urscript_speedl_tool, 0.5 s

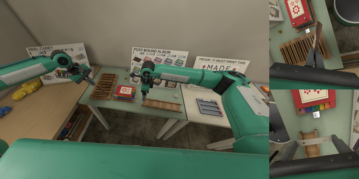R 72 506 387, 1 100 0, 18 0 98, 100. L -277 430 411, 35 93 12, -58 31 -75, 4. Camera 1392, 0 77 64, 100 0 0

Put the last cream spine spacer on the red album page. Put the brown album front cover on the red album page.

speedl(in_tool([0.235, 0.024, -0.025, 0.01, 0.00, -0.02]), a=5) # right
rq_move(37) # right
speedl(in_tool([-0.002, 0.001, -0.006, 0.13, 0.39, 0.56]), a=5) # left
rq_move(255) # left
